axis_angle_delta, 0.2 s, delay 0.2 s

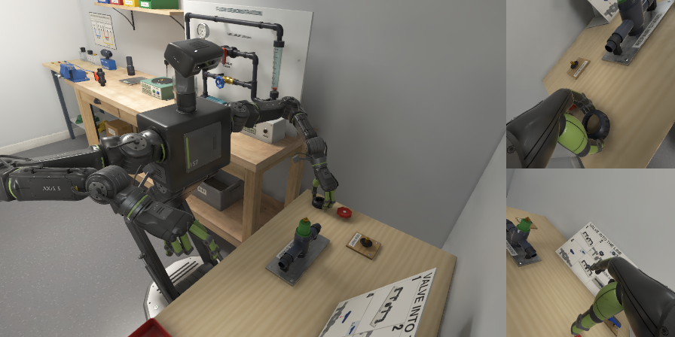R 402 -314 223, 32 13 -94, 86 37 35, 96, tips 15 -12 123, 24 105 124, 6 106 125, -10 40 66, -21 39 59. L 423 315 21, 0 0 -100, -93 37 0, 53, tips 14 -10 124, 24 -78 125, 6 -78 125, -10 -43 56, -22 -42 51. Base. Camera 773 -592 713, -52 68 -51, 77 64 5

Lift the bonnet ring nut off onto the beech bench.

right position: 0.0 0.0 0.0; rotation: 0.86 0.50 0.09 0.1; thumb: 0.0 0.0 0.0; index: -0.1 0.0 0.0; middle: 0.0 0.0 0.0; ring: 0.0 0.0 0.0; little: 0.0 0.0 0.0
left position: 0.0 -0.1 -0.3; rotation: -0.16 -0.89 0.42 0.1; gripper: 3.8; thumb: 0.1 -2.2 -0.3; index: -0.1 1.0 -0.2; middle: 0.0 1.1 -0.2; ring: 0.0 0.0 0.0; little: 0.1 0.0 0.0
base: 0.0 0.0 0.0
